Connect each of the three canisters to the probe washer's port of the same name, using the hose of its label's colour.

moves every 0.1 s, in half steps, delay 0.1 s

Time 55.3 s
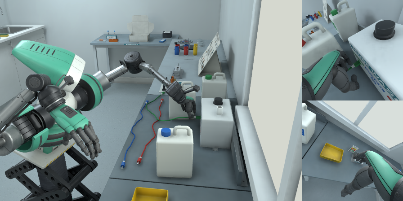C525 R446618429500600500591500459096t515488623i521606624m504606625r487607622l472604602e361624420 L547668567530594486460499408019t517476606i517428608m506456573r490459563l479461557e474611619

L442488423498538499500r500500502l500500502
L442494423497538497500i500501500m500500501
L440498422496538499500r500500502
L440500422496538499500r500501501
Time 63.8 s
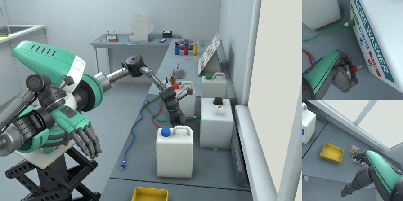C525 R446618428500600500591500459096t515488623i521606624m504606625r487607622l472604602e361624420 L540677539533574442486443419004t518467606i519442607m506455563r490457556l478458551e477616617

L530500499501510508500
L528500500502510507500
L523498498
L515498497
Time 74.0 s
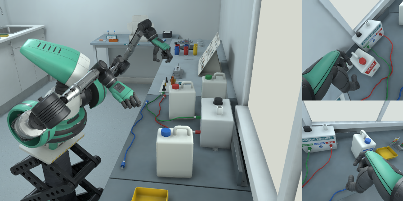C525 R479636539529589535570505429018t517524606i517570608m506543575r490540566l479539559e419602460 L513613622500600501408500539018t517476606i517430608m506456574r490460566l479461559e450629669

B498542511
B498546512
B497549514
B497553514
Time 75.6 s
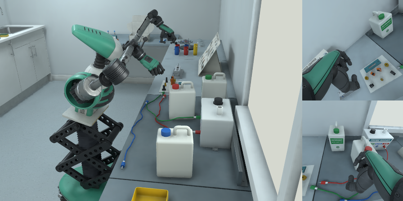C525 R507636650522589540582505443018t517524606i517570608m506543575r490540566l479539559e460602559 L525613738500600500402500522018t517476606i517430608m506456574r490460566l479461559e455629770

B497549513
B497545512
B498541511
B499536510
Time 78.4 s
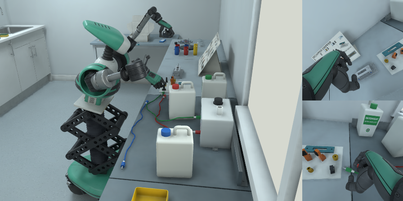C525 R509678686519589542586505450018t517524606i517570608m506543575r490540566l479539559e479617596 L525613775500600500401500517018t517476606i517430608m506456574r490460566l479461559e453629805

R516538500
R508520499
hold
hold
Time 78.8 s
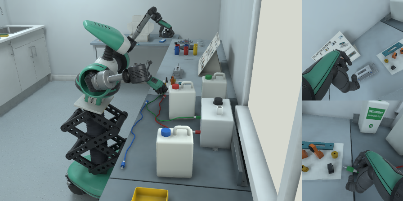C525 R511684686519589542587505450018t517524606i517570608m506543575r490540566l479539559e480620596 L525613775500600500401500517018t517476606i517430608m506457574r490460566l479461559e453629805

hold
hold
R515502504499498502500
R528508507
R522518505500498500500
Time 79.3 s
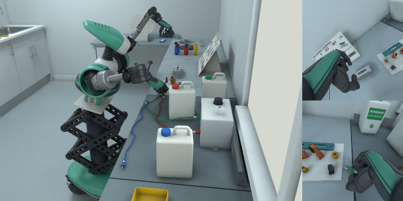C525 R513684687518589542587506451018t517524606i517570608m506543575r490540566l479539559e481620597 L525613775500600500401500517018t517476606i517430608m506456574r490460566l479461559e453629805

R509524502
R500522500
R497518500
R499520502
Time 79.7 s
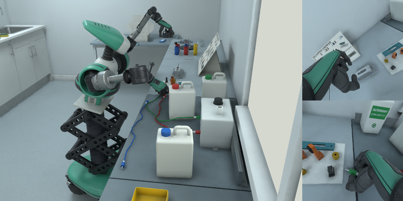C525 R514687687519589541587504451018t517524606i517570608m506543575r490540566l479539559e482622598 L524613774501600500401500517018t517476606i517430608m506457574r490460566l479461559e453629805

R500520500
Rr500500501
R500520497
R498522496
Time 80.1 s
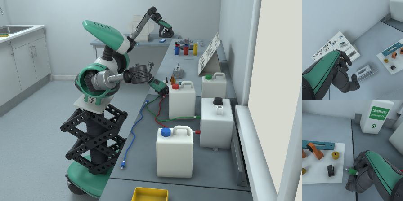C525 R514687687519590540587503451018t517524606i517570608m506543575r489539565l479539559e482621598 L524613775500600500401500517018t517476606i517430608m506456574r490460566l479461559e453629805

R497522495r501501501
hold
Rr501502502
Rr501502502
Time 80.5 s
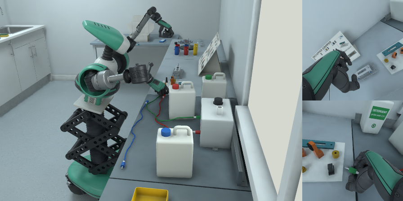C525 R513688687519590539587503451018t517524606i517570608m506543575r490538564l479539559e482622599 L524613775500600500401500517018t517476606i517430608m506456574r490460566l479461559e453629805

Rr501503504
Rr500503504
hold
R500498500502500501500r500501501 L500500500
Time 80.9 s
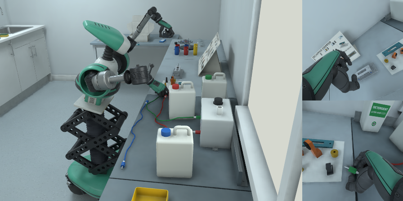C525 R514690686518589541587504451018t517524606i517569607m506543574r490541568l479539559e482623598 L525613774500600500401500517018t517476606i517430608m506456574r490460566l479461559e453629805

Rr500500499
Rm500501500
Rr500499499
hold
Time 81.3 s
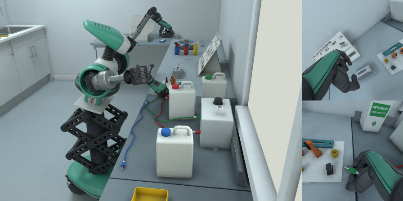C525 R514689687518590541587505451019t517524606i517570608m506544574r491541567l479539559e482623598 L525613775500600500401500517018t517476606i517430608m506456574r490460566l479461559e453629805

hold
hold
Rt500502500i500497500r499500499
R501500498503500500500t501505500i501495500m500499500
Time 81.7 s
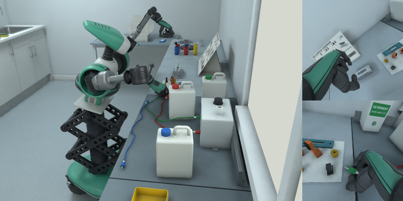C525 R514689687518590541587505451018t517524606i517570608m506544574r490541567l479539559e482623598 L525613775500600500401500517018t517476606i517430608m506456574r490460566l479461559e453629805

hold
Ri500495500
Ri500495500
Rt500501500i500495500
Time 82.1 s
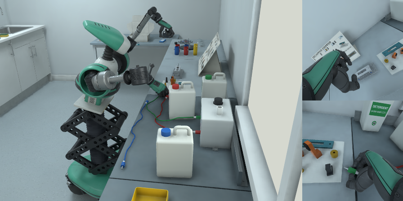C525 R514689687518589542587505451010t518529606i518563608m506543574r490541566l479539559e482623597 L525613775500600500401500517018t517476606i517430608m506456574r490460566l479461559e453629805

Rt500502500i501495500
Rt500504500i501495500
Rt500504500i501495500
Rt500504498i500496497
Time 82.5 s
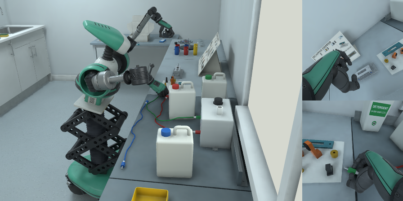C525 R514689687518589542587505451005t517531607i519559608m506543574r490541566l479539559e482623597 L525613775500600500401500517018t517476606i517430608m506456574r490460566l479461559e453629805

Rt501514493i502487491m500500498r500500497l500501498
Rt503523487i505480485m500500497l501500497
Rt503524485i505479485m500500497r500500497l501500497
Rt503524485i504479487m500500497r500500497l501501498
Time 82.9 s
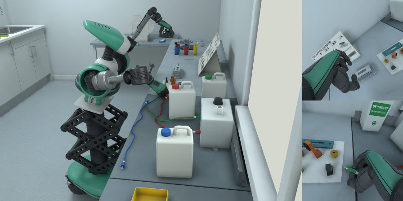C525 R514689687518589542587505451003t518532607i519558606m506543571r490540563l479539556e482623597 L525613775500600500401500517018t517476606i517430608m506456574r490460566l479461559e453629805

Rt503520488i504482490m500500497l501500498
Rt502516491i503486493m500500497r500500497l500500498
Rt501512493i502489495m500500497l500500498
Rm500500497r500501497l500500498
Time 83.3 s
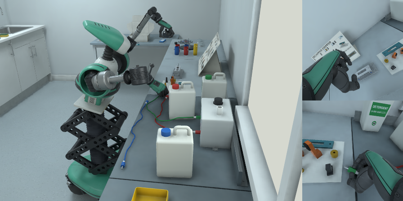C525 R514689687518589542587505451003t518533607i519558607m506543567r490540560l479540554e482623597 L525613775500600500401500517018t517476606i517430608m506456574r490460566l479461559e453629805

Rm500500497l500501498
R500496500
R500490500m500501498r500501498l500501499
R500480500
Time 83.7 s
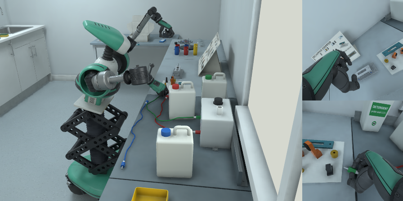C525 R514689687518589542587505451003t518533607i519558608m506543565r490541558l478540552e482622597 L525613775500600500401500517018t517476606i517430608m506456574r490460566l479461559e453629805

R498470499
R498462499m500501498r500501499l500501499
R500458500
R500466500
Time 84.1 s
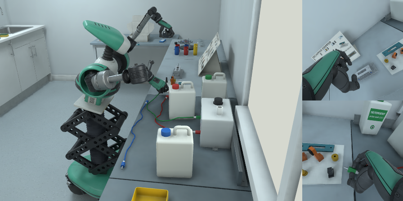C525 R514681686518589542587505451004t518533607i519558608m506545563r490542556l478541551e480619596 L525613775500600500401500517018t517476606i517430608m506456574r490460566l479461559e453629805

R500474500
hold
R500494500
hold
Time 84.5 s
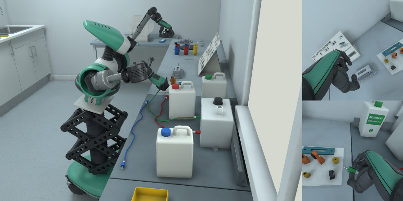C525 R514678687518589542587505451004t517533607i519558608m506545562r490543556l478542551e479618595 L525613775500600500401500517018t517476606i517430608m506456574r490460566l479461559e453629805

hold
R501486498500510503500
R506474492501520506500
R517472480502528507500
R527478468504532508500
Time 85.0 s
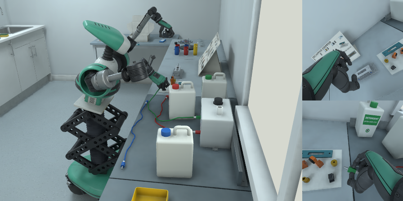C525 R517674684521589540578509439004t517533607i519558608m506545562r490543556l478542551e479616597 L525613775500600500401500517018t517476606i517430608m506456574r490460566l479461559e453629805

R539486457504536508500
R544494450504536508500t502512492
R545500449505536509500
R544502450506536508500
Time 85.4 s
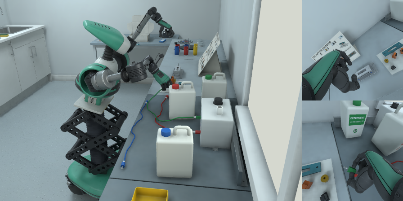C525 R525673675525590537562515423004t518533607i519558608m506545562r490543556l478542551e479617594 L525613775500600500401500517018t517476606i517430608m506456574r490460566l479461559e453629805

R544504450505536507500
R544504450505536507500
R545504449506536505500
R545502449506536505500
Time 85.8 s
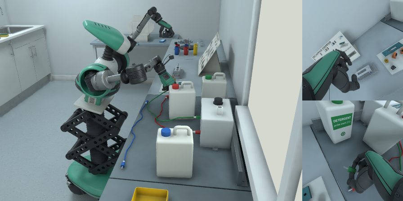C525 R535673663530589534537522409004t518533607i519558608m506545562r490543556l478542551e479619593 L525613775500600500401500517018t517476606i517430608m506456574r490460566l479461559e453629805

R544504450507536504500
R545504452507536504500e502502501
R548508454507536504500
R550508461509536502500
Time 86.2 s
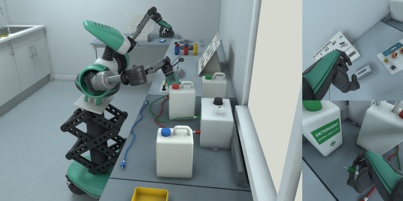C525 R544674654535588530515527405004t518533607i519558608m506545562r490543556l478542551e479621593 L525614775500600500401500517018t517476606i517430608m506457574r490460566l479461559e453629805

R545514470509536502500
R539514478509534502500
R531514487507530501500
R524510494506524499500
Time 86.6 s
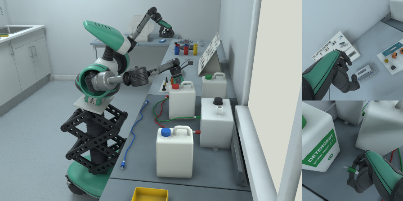C525 R553677649541587527491533406004t518533607i519558608m506545562r490543556l478542551e482624596 L525613775500600500401500517018t517476606i517430608m506456574r490460566l479461559e453629805

hold
R503500500500504500500
hold
Rt502513492i501489496
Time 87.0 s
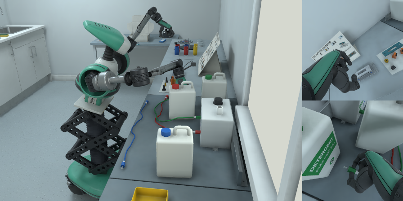C525 R555678649542587525485534407004t518533607i519558608m506545562r490543556l478542551e483625598 L525613775500600500401500517018t517476606i517430608m506457574r490460566l479461559e453629805

hold
R501500498
R509500495500498500500
R520500491
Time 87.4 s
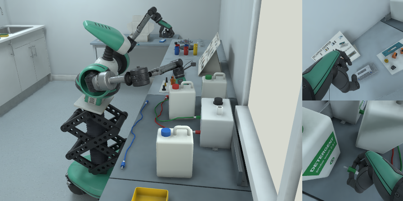C525 R555678649542587525486534407004t519533607i519558609m506545562r490543556l478542551e483625598 L525613775500600500401500517018t517476606i517430608m506456574r490460566l479461559e453629805

R526500490500496500500
R526498490501496498500
R526498490501496498500
R526498490500496500500
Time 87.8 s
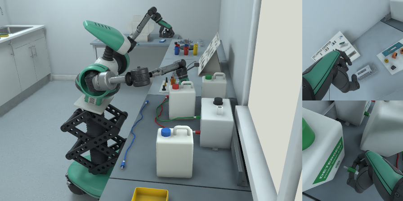C525 R561678647542587527489534407004t519533607i519558609m506545562r490543556l478542551e483625599 L525613775500600500401500517018t517476606i517430608m506456574r490460566l479461559e453629805

R522498492
R515498497
R511500499
R511500499
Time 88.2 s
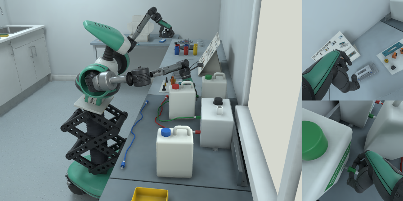C525 R565678646541587527489534407004t518533607i519558609m506545562r490543556l478542551e484626601 L525613775500600500401500517018t517476606i517430608m506457574r490460566l479461559e453629805

R511500499t502514491i502488493
R514500499t503516489i503485491
Rt504519488i503483490
R505502497500500500500t504521485i503481489
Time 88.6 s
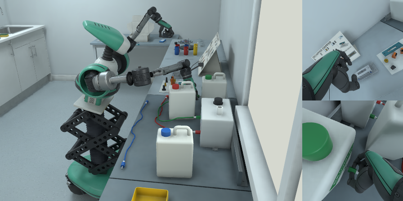C525 R566678646541587527490534406003t518533606i518558608m506545562r490543556l478542551e485626602 L525614775500600500401500517018t517476606i517430608m506456574r490460566l479461559e453629805

Rt504523484i505480488
Rt504525481i505478485
R504500495
R509500495502504501500
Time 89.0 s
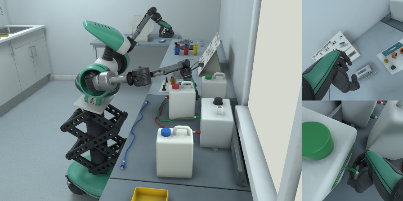C525 R566678646542587527490534406003t518534606i518558608m506545562r490543556l478542551e485626602 L525613775500600500401500517018t517476606i517430608m506457574r490460566l479461559e453629805

R515500491500510503500t504524482i505477485
R519500490500512503500
R520502491502512504500
R523502491502514504500
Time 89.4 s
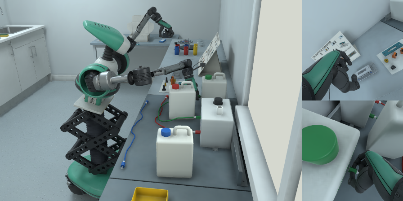C525 R568678646541588525484534407002t515535606i518559608m506545562r490543556l478542551e486627606 L524613775501600500401500517018t517476606i517430608m506456574r490460566l479461559e453629805

R526502490501516506500t506523484i506476482
R529502490501516506500
R530504489501514506500
R529504487500512503500
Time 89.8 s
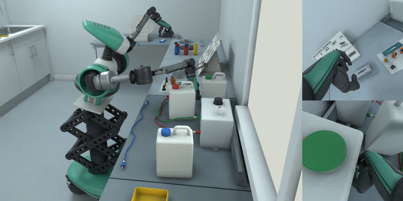C525 R570677646540589521474534410001t512536605i518558608m506545562r490543556l478542551e488628613 L524613775501600500401501517018t517476606i517430608m506456574r490460566l479461559e453629805

R525504489500510503500
hold
hold
hold
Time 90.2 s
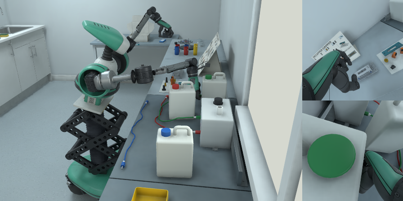C525 R571677647540590520469533411001t511536604i518558608m506545562r490543556l478542551e488629616 L524613775501600500401501517018t517476606i517430608m506456574r490460566l479461559e453629805

hold
hold
R511504483499490494500
R502502481499480492500
R495502481499476492500
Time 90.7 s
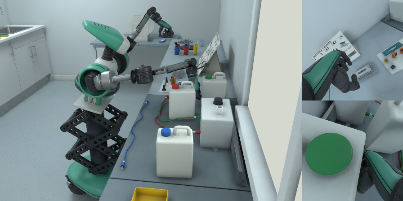C525 R570678647541588522477534409001t512536605i518558608m506545562r490543556l478542551e488628611 L524613775501600500401500517018t517476606i517430608m506456574r490460566l479461559e453629805

R494502485498478493500
R496502489499484494500
R498500493500490497500
hold
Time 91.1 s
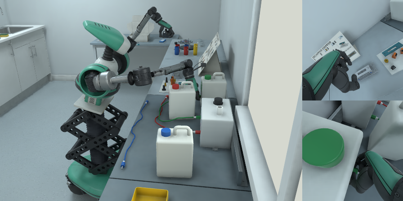C525 R569678645542587526489534407002t514535605i518558608m506545562r490543556l478542551e485627604 L525613775500600500401500517018t517476606i517430608m506457574r490460566l479461559e453629805

hold
R501500498
Rt506522485
hold
R498500499
R497500500
